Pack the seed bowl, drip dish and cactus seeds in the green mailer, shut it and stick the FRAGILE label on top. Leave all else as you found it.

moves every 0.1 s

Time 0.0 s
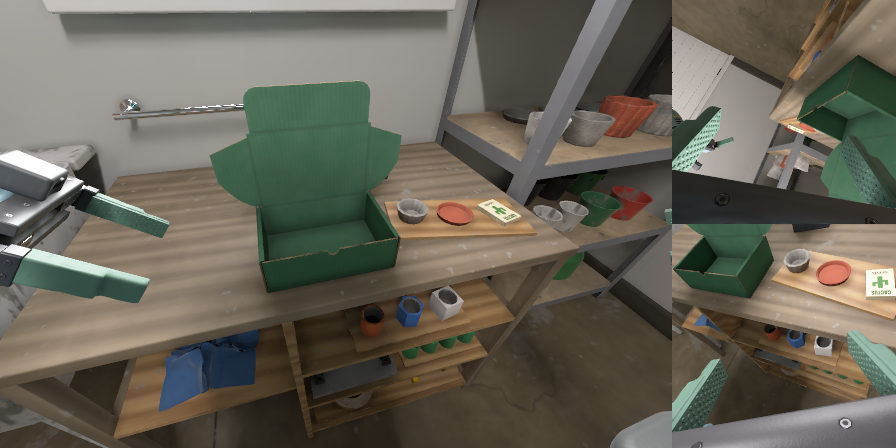C539 R600554313438558553569507572110e644570224 L455549300575564516463521591110e377560241

hold
R500498500 L500498500
R500494500e499499503 L500494500e501496500
R500489500e498496505 L500488499e503491500
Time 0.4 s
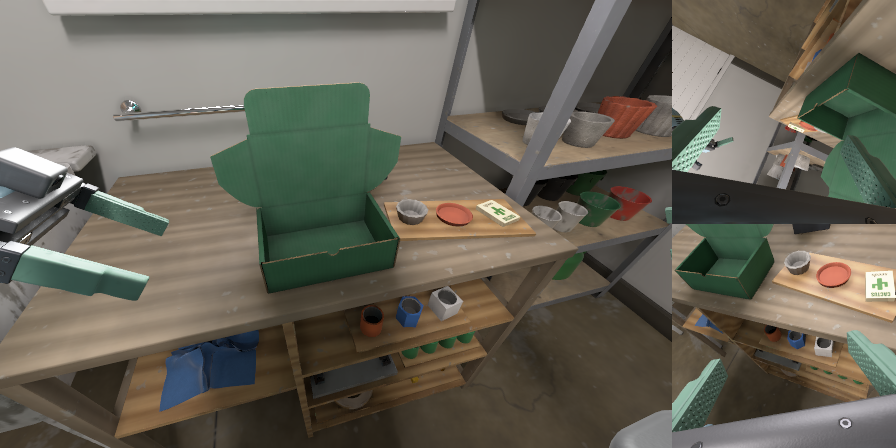C539 R600554313438558553569507572110e643572226 L455549301575564516463521591110e377560241

R500484500e499491504 L500483499e503485499
R500479499e500486505 L500479500e503481499
R500475499e500484506 L500476500e503478500
R501473500501500500500e500482507 L500473500501500500500e503477501
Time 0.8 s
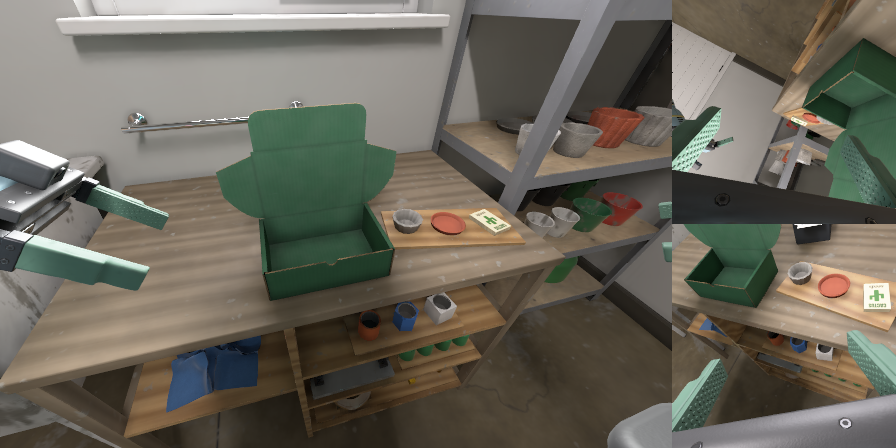C539 R600553315438558553569507572110e642575231 L454548303575564516463521591110e378561244

R500476500e500483505 L500476500e503478500
R500478500e500482504 L500478500e502479500
R500480500e500483503 L500480500e502480499
R500480500e500483503 L500480500e502480499
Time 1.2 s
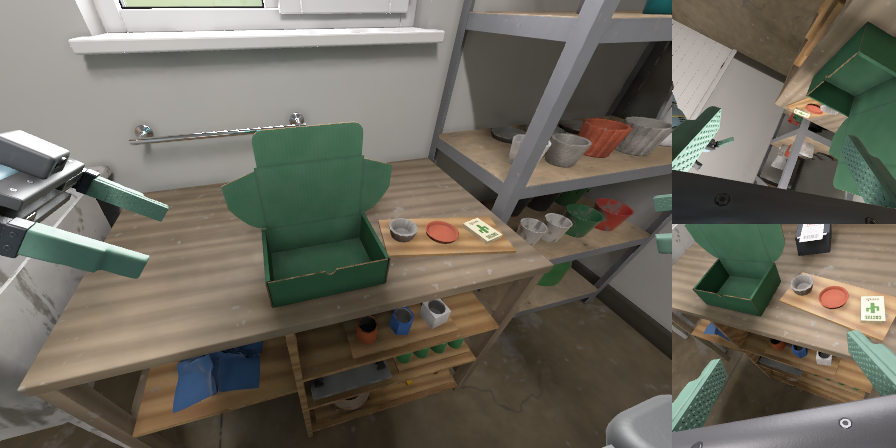C539 R599552318438557554569507572110e642577235 L453547305575564516463520591110e378561246

R500479500e500482503 L500479500e502479499
R500479500e500482503 L500479500e502478499
R500479500e500482503 L500479500e502478499
R500480500e500483503 L500480500e502479498
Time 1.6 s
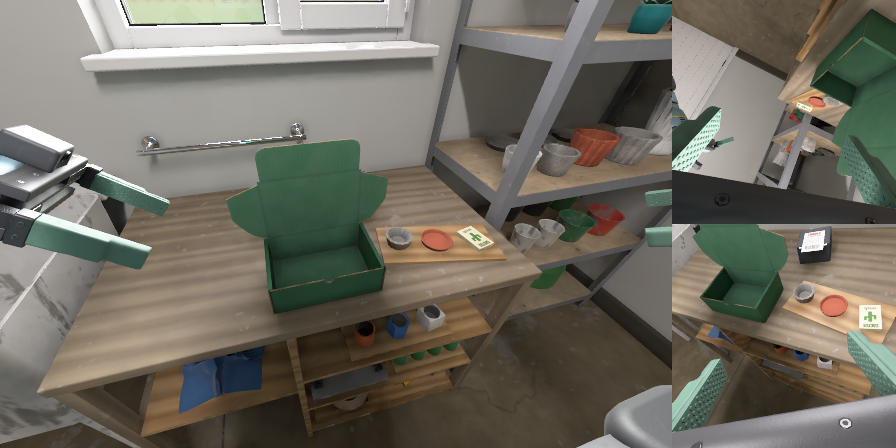C539 R598552320438557554569507572110e641578239 L453547308575564516463520591110e379561248

R500480500e499483502 L500480500e502479498
R500478500e500481502 L500478500e503478498
R500479500e500481501 L500478500e502477497
R500481500e499482501 L500480500e502478496
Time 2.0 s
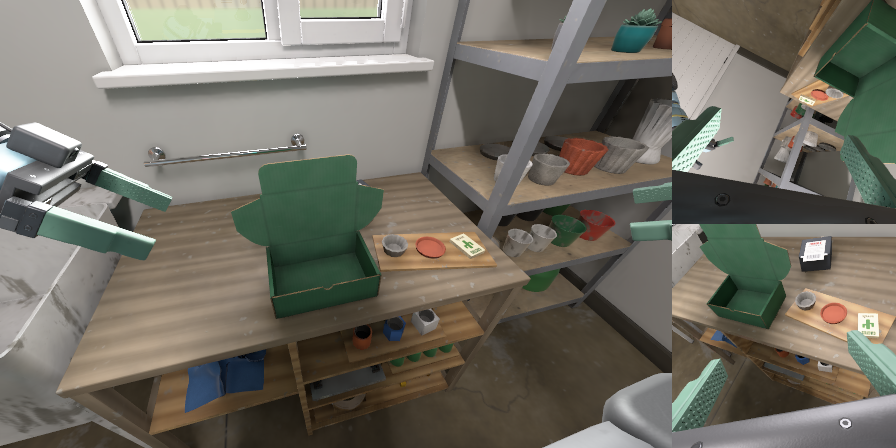C539 R597553324438557554569507572110e640580244 L452548311575564516463520591110e378561250

R500479500e499481502 L500479500e503477496
R500479500e499481501 L500479500e503476496
R500482500e499482500 L500483500e503478494
R500486500e498484498 L500487500e503480493
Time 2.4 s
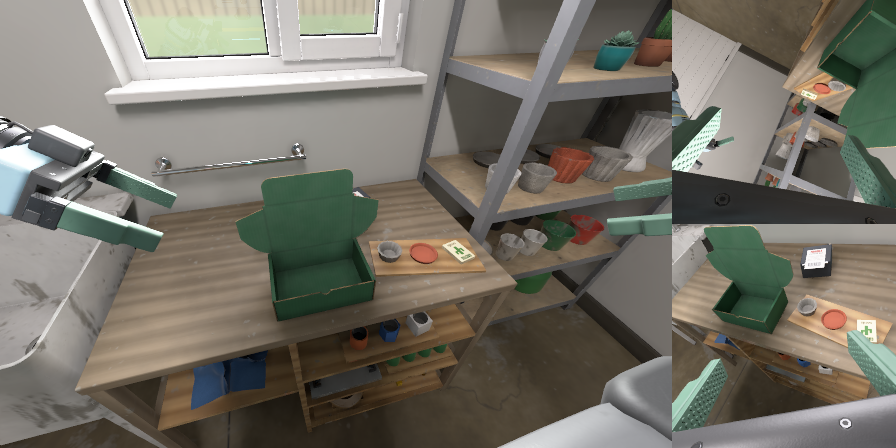C539 R596555329438557554569507572110e638583249 L450550316575564516464520591110e378562253

R500492501e498489498 L500493501e503486494
R500499501499500500500e498496500 L500500501499500500500
Re499500502 L500503501
hold
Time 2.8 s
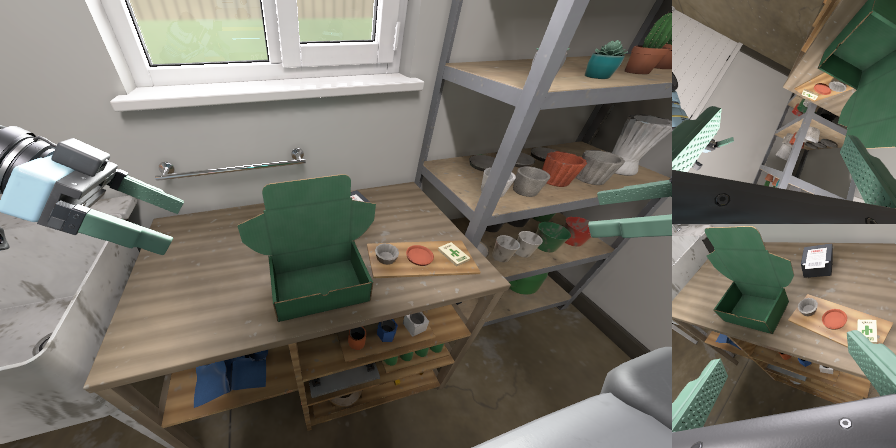C539 R595559331438558553569508572110e636584251 L449554319576564515464521591110e378563254

R500498500
hold
hold
B506497498
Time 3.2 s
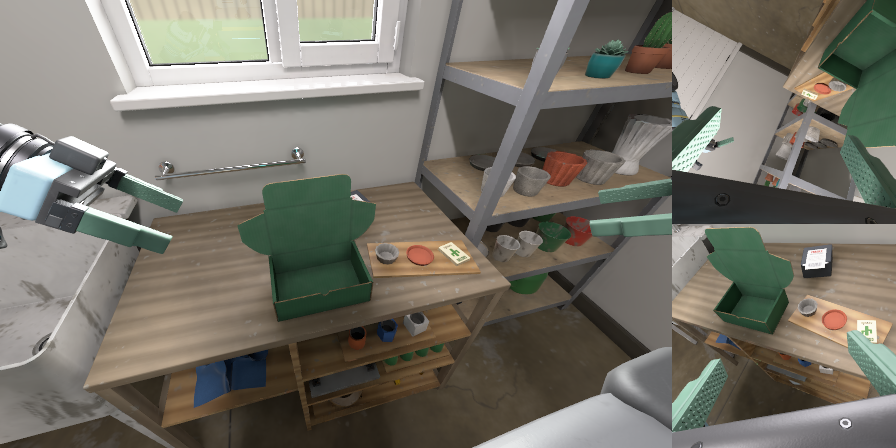C539 R595558331438558553569507572110e636584251 L449554319575564516464521591110e378563254

B519491495
L500500503 B533484491
B541479488
B542479488
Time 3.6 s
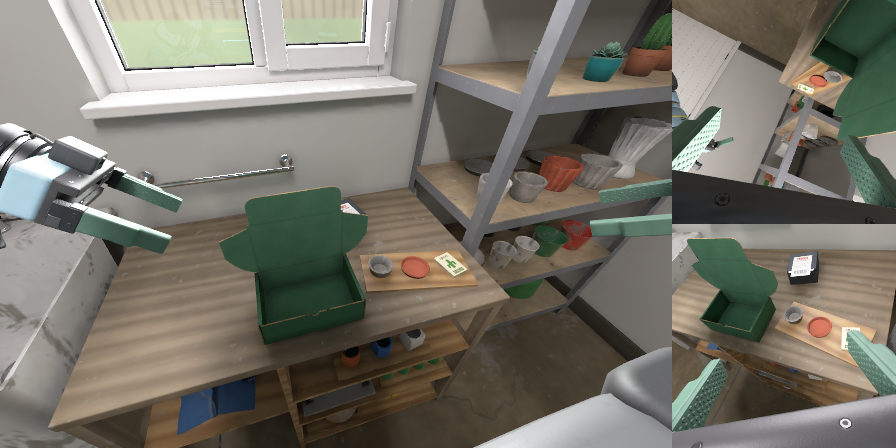C539 R595558331438558553569507572110e636584248 L449554319575564516463521591110e378563250

B536483490
B523489493
hold
hold
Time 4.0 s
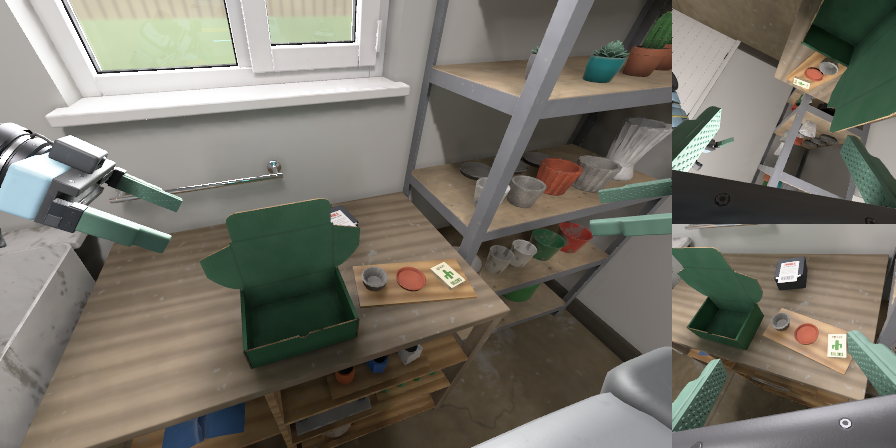C539 R595558331438558553569508572110e636584251 L449554319575564515464521591110e378562253

hold
hold
hold
hold
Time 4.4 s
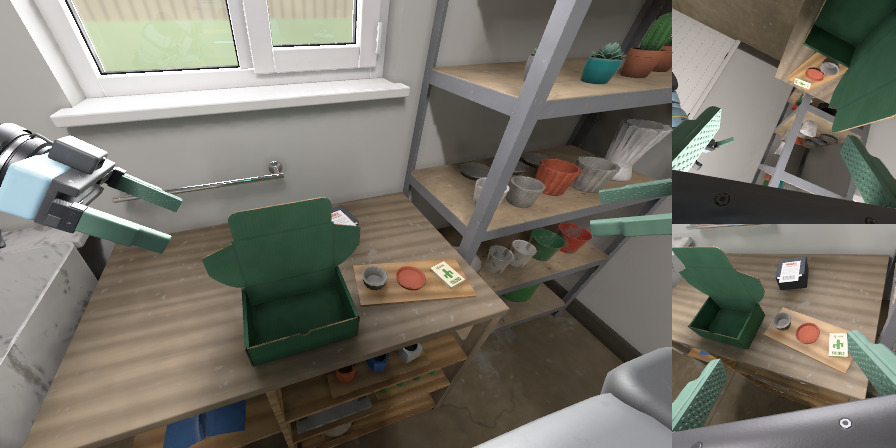C539 R595558331438558553569507572110e636584251 L449554319575564516464521591110e378563253

hold
hold
hold
hold
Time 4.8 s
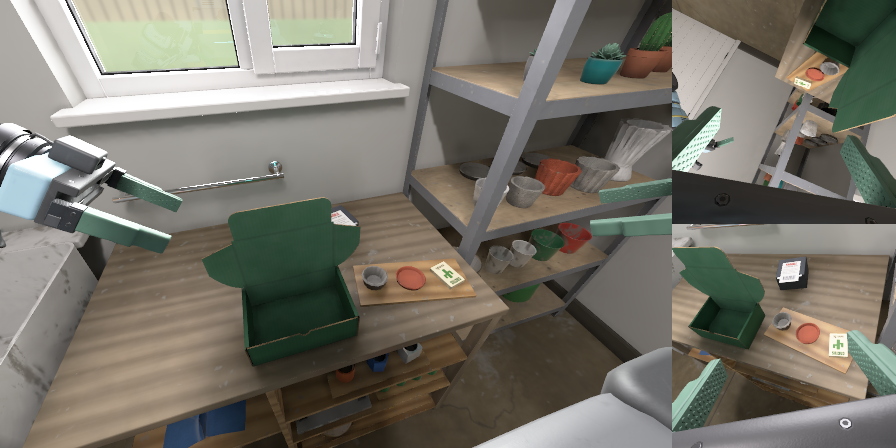C539 R595558331438558553569507572110e636584251 L449554319575564516464521591110e378563254

R491506508497498502500 L499503501499499494500
R480513516494495504500 L498506500497497486500
R470521525490492506500 L497510501495494477500
R463525530488491507500 L497511501494492469500
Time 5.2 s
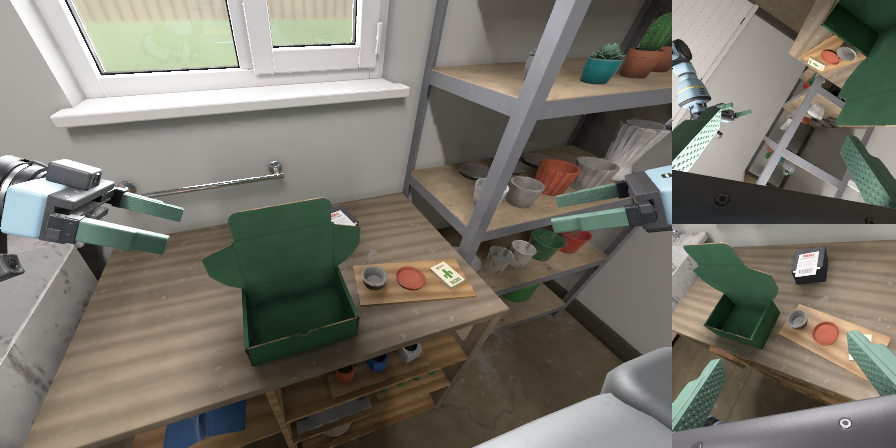C539 R585565340430559540561521577110e638579256 L448557319588543518465535587110e377571249

R457528531488491508500 L495514502493487463500
R456528529489493509500e507457525 L494514502491482462500
R464526524492497509500e507455518 L494514503490482467500
R472523519495502508500e504458514 L495513504491484473500
